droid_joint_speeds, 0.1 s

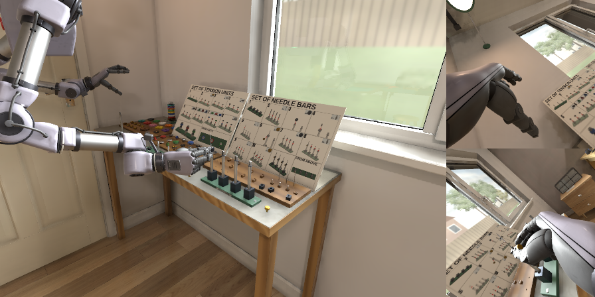R joints -32 17 107 75 36 29, 377 -399 129, 98 19 1, 19 -98 9, 8, tips 15 36 124, 21 58 125, 5 58 125, -12 42 56, -28 40 51. L joints -58 15 135 1 28 -1, 289 257 288, 92 -15 -37, -34 20 -92, 96, tips 15 12 123, 26 -105 124, 5 -106 125, -16 -106 122, -40 -102 103. Torso joints 610. Base. Camera -10 -1086 434, 52 78 -35, 84 -55 1

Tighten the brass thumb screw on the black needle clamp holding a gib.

[-0.18, 0.73, 0.46, 2.27, 0.10, -0.38, 1.00, 0.000, 0.000, 0.000, 0.000, 0.000, 0.000, 0.000, 0.000, 0.000, 0.000, 0.000, 0.000, 0.000, 0.000, 0.000, 0.00, -0.01, 0.00, -0.02, 0.00, 0.02, 0.00, 0.000, 0.000, 0.000, 0.000, 0.000, 0.000, 0.000, 0.000, 0.000, 0.000, 0.000, 0.000, 0.000, 0.000, 0.000, 0.000, 0.000, 0.000, 0.00]
